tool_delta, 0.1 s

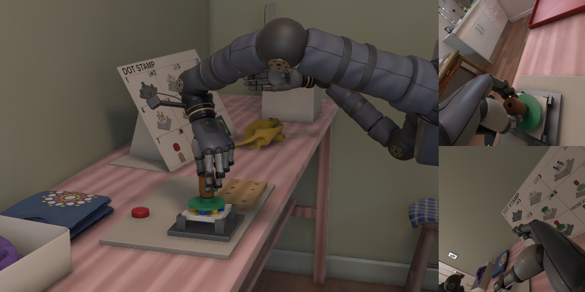R 130 302 1879, -53 -6 -85, -85 3 53, 96, tips 15 -12 123, 21 106 124, 4 106 125, -13 107 122, -28 104 102. L -27 448 1341, 0 100 0, -44 0 90, 29, tips 15 -23 125, 24 -68 126, 6 -67 126, -10 -41 66, -22 -39 60. Base. Camera 562, 0 26 96, 100 0 0

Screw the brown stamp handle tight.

R500500500 L500500500500500500485t501491498i499502499m500502498r500500500l501499499 B500500500
